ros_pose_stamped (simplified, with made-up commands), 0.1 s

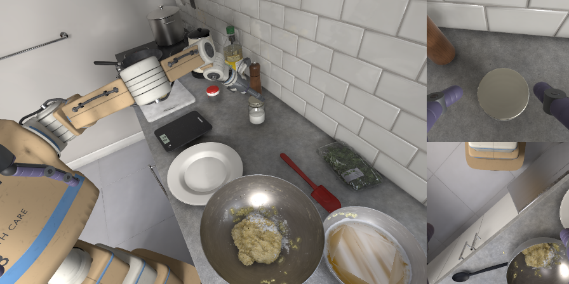R 283 34 368, 0 0 -100, 0 100 0, 126, tips 0 -74 146, 0 74 147. L 457 716 130, 38 51 -77, 80 -59 0, 73, tips 0 45 146, 0 -44 146. Camera 640 -10 649, -35 62 -70, 93 32 -17
right_pose: {position: {x: 0.2826, y: 0.0344, z: 0.3680}, orientation: {x: 0.000, y: -1.000, z: 0.001, w: 0.001}}
right_gripper: {position: 0.1261}
right_thumb: {thumb_x: 0.0000, thumb_y: -0.0744, thumb_z: 0.1461}
right_index: {index_x: 0.0000, index_y: 0.0736, index_z: 0.1467}
left_pose: {position: {x: 0.4573, y: 0.7162, z: 0.1305}, orientation: {x: -0.840, y: -0.425, z: -0.301, w: 0.151}}
left_gripper: {position: 0.0726}
left_thumb: {thumb_x: 0.0000, thumb_y: 0.0448, thumb_z: 0.1458}
left_index: {index_x: 0.0000, index_y: -0.0444, index_z: 0.1463}

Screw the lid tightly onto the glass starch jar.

right_pose: {position: {x: 0.2826, y: 0.0345, z: 0.3678}, orientation: {x: 0.000, y: -1.000, z: 0.001, w: 0.002}}
left_pose: {position: {x: 0.4586, y: 0.7162, z: 0.1308}, orientation: {x: -0.752, y: -0.565, z: -0.271, w: 0.206}}
left_gripper: {position: 0.0722}
left_thumb: {thumb_x: 0.0000, thumb_y: 0.0448, thumb_z: 0.1457}
left_index: {index_x: 0.0000, index_y: -0.0445, index_z: 0.1462}
